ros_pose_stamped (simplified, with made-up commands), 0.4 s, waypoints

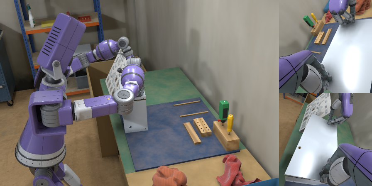R 457 166 1104, -9 -21 -97, 39 89 -23, 0, tips 14 38 125, 21 46 124, 4 49 124, -13 51 122. L 476 395 1105, -17 14 -98, -73 64 22, 0, tips 12 -42 119, 24 -52 126, 3 -50 125, -12 -52 121. Base. Camera 210 -1398 1999, 14 86 -49, 98 -20 -6
right_pose: {position: {x: 0.4566, y: 0.1664, z: 1.1036}, orientation: {x: -0.206, y: -0.972, z: 0.112, w: 0.024}}
right_gripper: {position: 0.0000}
right_thumb: {thumb_x: 0.0138, thumb_y: 0.0377, thumb_z: 0.1246}
right_index: {index_x: 0.0211, index_y: 0.0465, index_z: 0.1243}
right_middle: {middle_x: 0.0043, middle_y: 0.0492, middle_z: 0.1243}
right_ring: {ring_x: -0.0125, ring_y: 0.0507, ring_z: 0.1220}
left_pose: {position: {x: 0.4762, y: 0.3950, z: 1.1051}, orientation: {x: 0.410, y: -0.906, z: -0.101, w: 0.046}}
left_gripper: {position: 0.0000}
left_thumb: {thumb_x: 0.0124, thumb_y: -0.0423, thumb_z: 0.1191}
left_index: {index_x: 0.0242, index_y: -0.0518, index_z: 0.1261}
left_middle: {middle_x: 0.0026, middle_y: -0.0504, middle_z: 0.1249}
left_ring: {ring_x: -0.0121, ring_y: -0.0515, ring_z: 0.1214}
base: {forward: 0.0000, left: 0.0000, turn_left: 0.000}

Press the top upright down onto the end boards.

right_pose: {position: {x: 0.4573, y: 0.1697, z: 1.1123}, orientation: {x: -0.206, y: -0.972, z: 0.112, w: 0.023}}
right_thumb: {thumb_x: 0.0149, thumb_y: 0.0437, thumb_z: 0.1229}
right_index: {index_x: 0.0213, index_y: 0.0493, index_z: 0.1246}
right_middle: {middle_x: 0.0042, middle_y: 0.0489, middle_z: 0.1247}
right_ring: {ring_x: -0.0125, ring_y: 0.0506, ring_z: 0.1220}
left_pose: {position: {x: 0.4756, y: 0.3956, z: 1.1039}, orientation: {x: 0.410, y: -0.905, z: -0.103, w: 0.045}}
left_gripper: {position: 0.0062}
left_thumb: {thumb_x: 0.0107, thumb_y: -0.0353, thumb_z: 0.1219}
left_index: {index_x: 0.0232, index_y: -0.0592, index_z: 0.1266}
left_middle: {middle_x: 0.0022, middle_y: -0.0546, middle_z: 0.1262}
left_ring: {ring_x: -0.0121, ring_y: -0.0547, ring_z: 0.1214}
base: {forward: -0.0001, left: 0.0000, turn_left: 0.000}
